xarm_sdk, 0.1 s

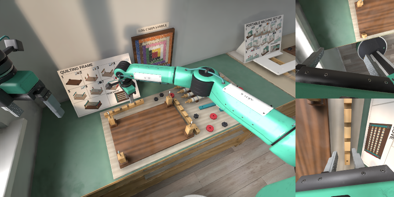R 793 -149 102, 0 0 -100, 99 -12 0, 38. L 664 197 426, 0 0 -100, -71 -71 0, 110. Base. Camera 296 112 709, 52 -42 -75, -67 -74 -5
right.set_servo_cartesian([793.1, -148.6, 102.5, -179.7, 0.1, 82.8])
right.set_gripper_position(294)
left.set_servo_cartesian([664.1, 196.8, 426.2, -179.7, 0.0, -45.1])
left.set_gripper_position(850)
base.move(0.0, 0.0, 0.0)

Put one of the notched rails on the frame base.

right.set_servo_cartesian([801.3, -155.8, 89.1, -179.8, 0.2, 74.1])
left.set_servo_cartesian([664.0, 196.8, 426.3, -179.7, 0.0, -45.1])
